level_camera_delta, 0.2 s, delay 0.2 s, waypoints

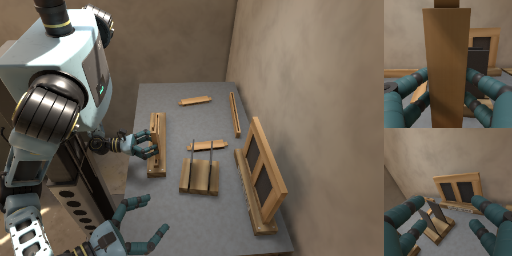R -76 523 231, 75 15 64, 58 30 -75, 59, tips 19 -38 131, 19 38 131, -19 38 131, -19 -38 131. L -127 715 609, 100 -3 3, 3 3 -100, 37, tips 19 26 130, 19 -28 130, -19 -27 130, -19 26 130. Base. Camera 880, 2 71 70, 100 -3 0

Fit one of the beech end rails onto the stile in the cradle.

R500500501500500500501t500500500i500500500m500500500r500500500 L488506495498493503486t500475491i500540481m500540481r500461481 B500499500
